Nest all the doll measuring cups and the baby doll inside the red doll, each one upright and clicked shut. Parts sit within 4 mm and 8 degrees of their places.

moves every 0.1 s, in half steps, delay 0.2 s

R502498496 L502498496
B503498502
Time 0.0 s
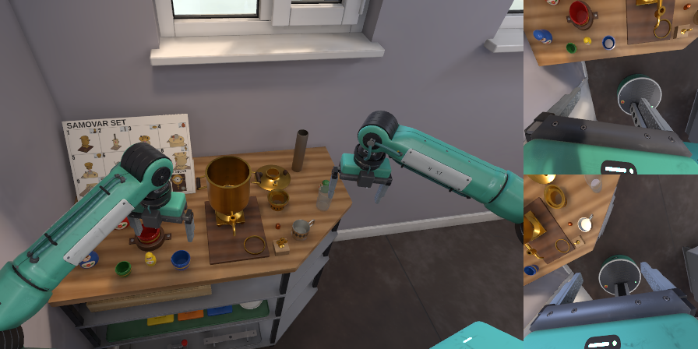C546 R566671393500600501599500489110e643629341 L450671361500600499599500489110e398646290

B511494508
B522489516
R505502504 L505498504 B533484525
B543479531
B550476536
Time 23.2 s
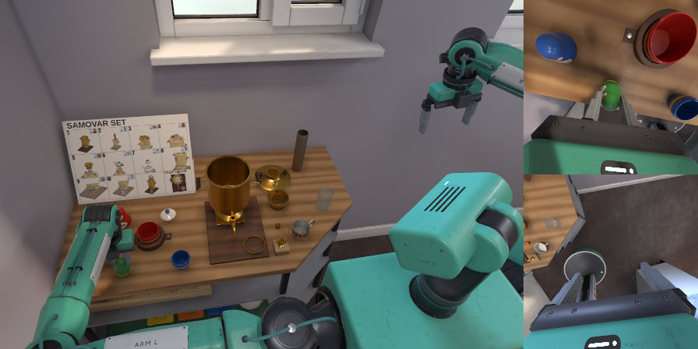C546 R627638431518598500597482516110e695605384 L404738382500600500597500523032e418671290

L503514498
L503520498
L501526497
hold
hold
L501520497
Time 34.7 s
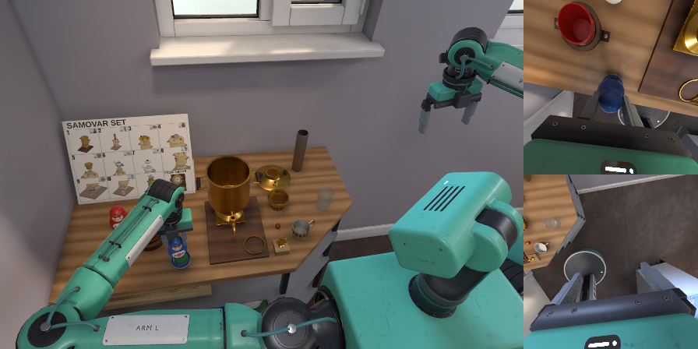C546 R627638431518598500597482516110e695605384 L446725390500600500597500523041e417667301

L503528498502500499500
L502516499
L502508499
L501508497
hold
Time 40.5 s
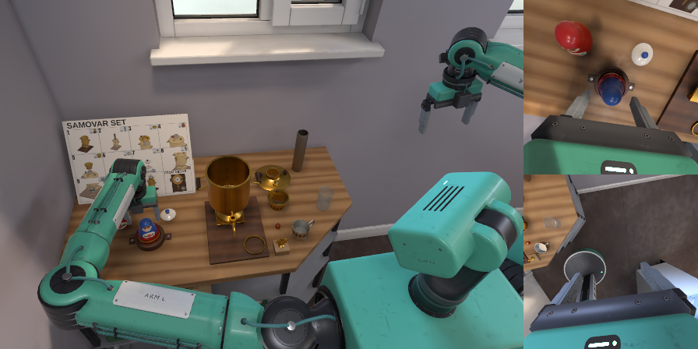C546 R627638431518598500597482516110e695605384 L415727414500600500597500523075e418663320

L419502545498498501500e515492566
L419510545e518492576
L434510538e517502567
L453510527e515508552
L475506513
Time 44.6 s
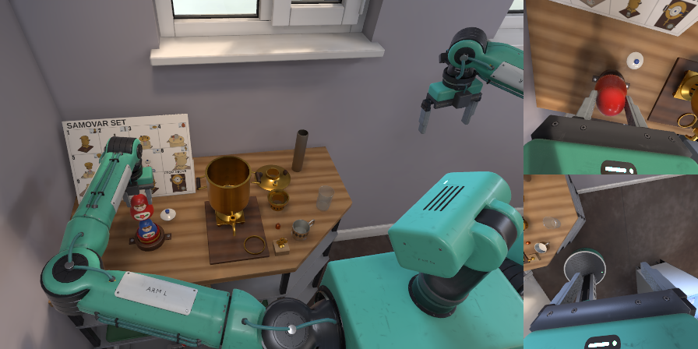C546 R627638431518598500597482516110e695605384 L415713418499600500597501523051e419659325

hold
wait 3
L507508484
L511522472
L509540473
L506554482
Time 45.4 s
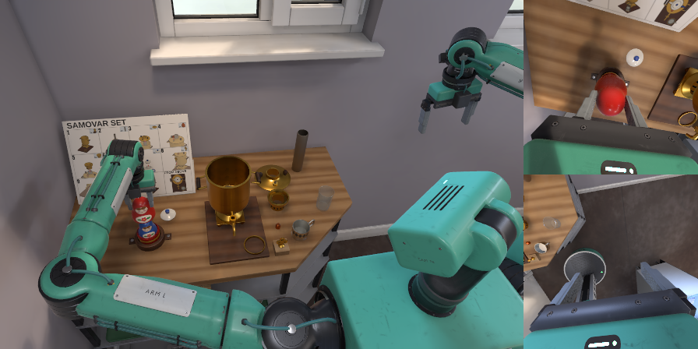C546 R627638431518598500597482516110e695605384 L416715416500600500597500523051e419659323

L505558492
L503550498
L502532499502500499500e501498506
L502516499e500498504
L503506498e500500504
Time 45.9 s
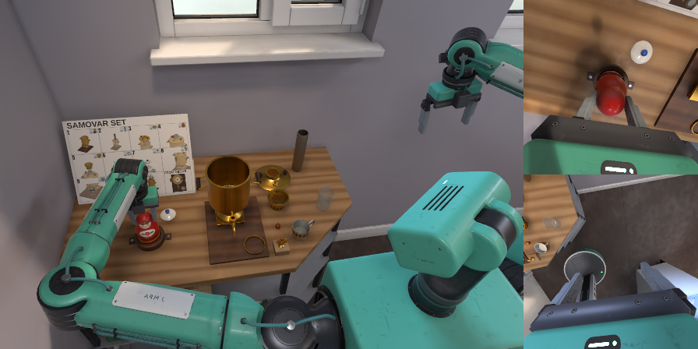C546 R627638431518598500597482516110e695605384 L416728413500600500597500523051e418663320

L502508496
hold
hold
hold
L503506498
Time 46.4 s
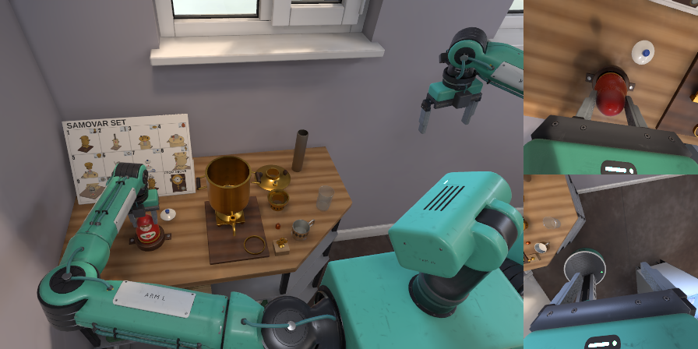C546 R627638431518598500597482516110e695605384 L416730413500600500597500523051e418663320

L503512498
L503518498
L501524497
L501526497
hold
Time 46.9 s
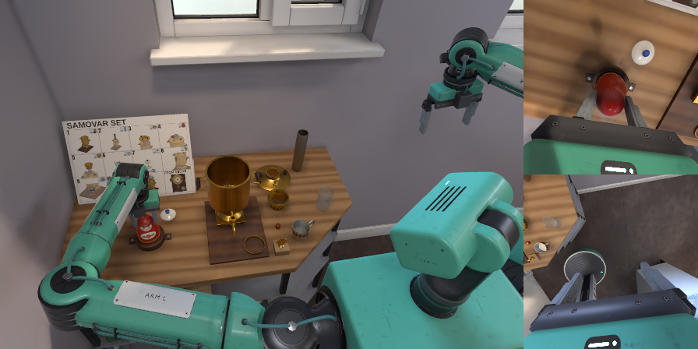C546 R627638431518598500597482516110e695605384 L417731413499600501597500523051e418663320

hold
L502512496
L502500496
L502492496
L502486496
L502484496
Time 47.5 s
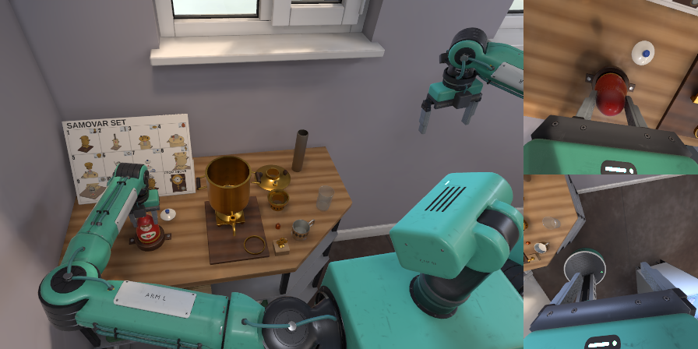C546 R627639431518598500597482516110e695605385 L416731413500600500597500523051e418663320

hold
hold
hold
L502504499
L502510499
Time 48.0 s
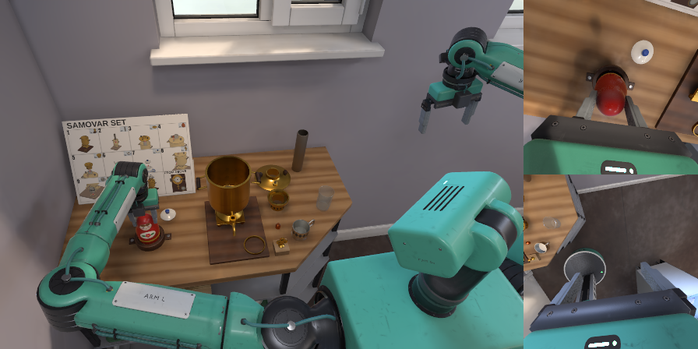C546 R627638431518598500597482516110e695605384 L416729413500600500597500523051e418663319

L503508498
hold
hold
hold
L502500499500500500534
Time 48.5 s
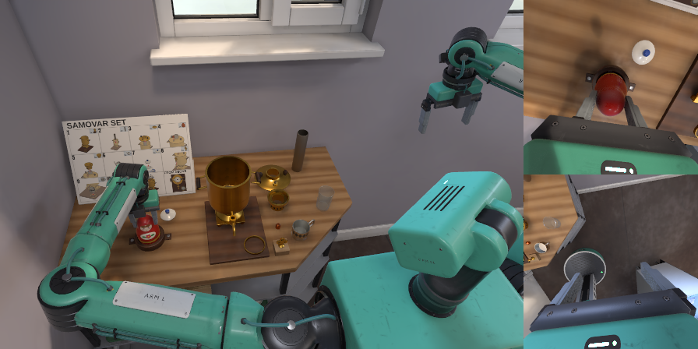C546 R627638431518598500597482516110e695605384 L417731413500600500597500523051e418663319

L502498499
hold
L502492499
L502474499
L502450499
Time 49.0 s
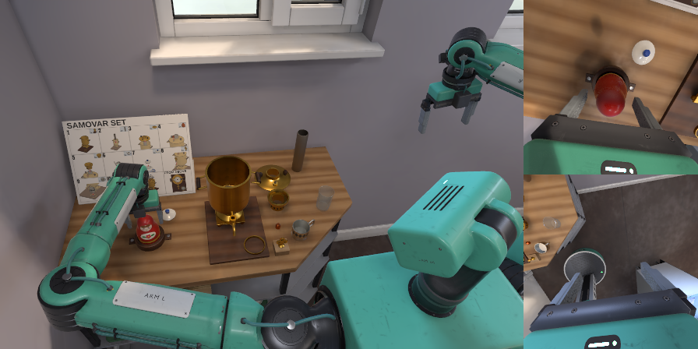C546 R627638431518598500597482516110e695605384 L416731413500600500597500523085e418663320

L503426498
L503414498
L502420499e503476505
L501440497
L501466497
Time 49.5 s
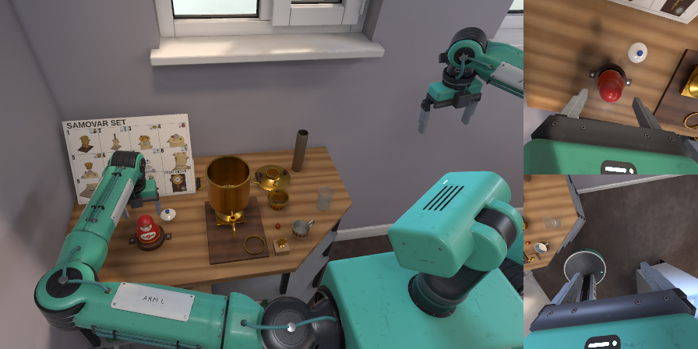C546 R627638431518598500597482516110e695605384 L417718413500600501597500523085e418661319

hold
hold
hold
hold
hold
L504498500
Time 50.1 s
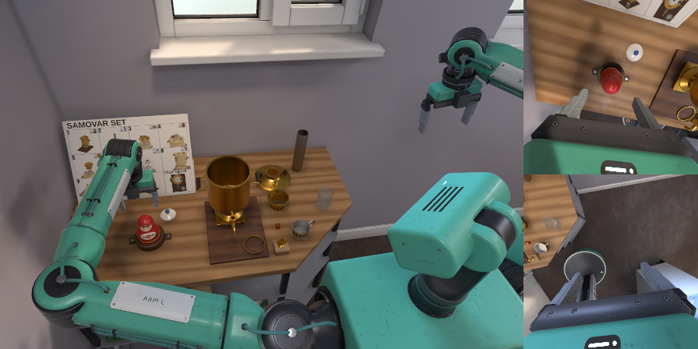C546 R627638431518598500597482516110e695605384 L416710413500600500597500523085e418659319

hold
hold
hold
hold
hold
hold
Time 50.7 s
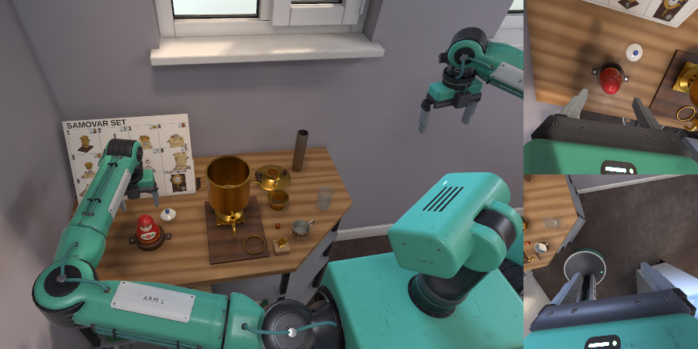C546 R627638431518598500597482516110e695605384 L417710413500600500597500523085e418659319

hold
hold
hold
hold
hold
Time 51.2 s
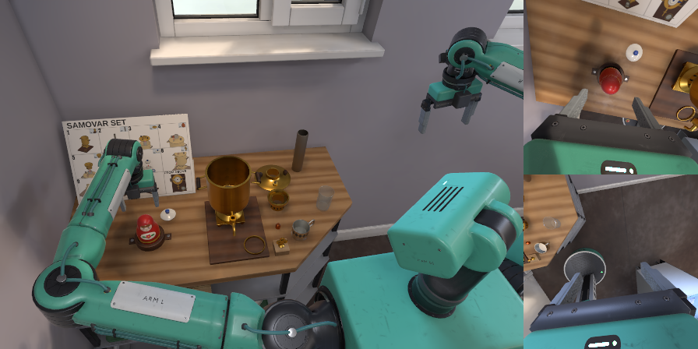C546 R627638431518598500597482516110e695605384 L417710413500600500597500523085e418659319

done
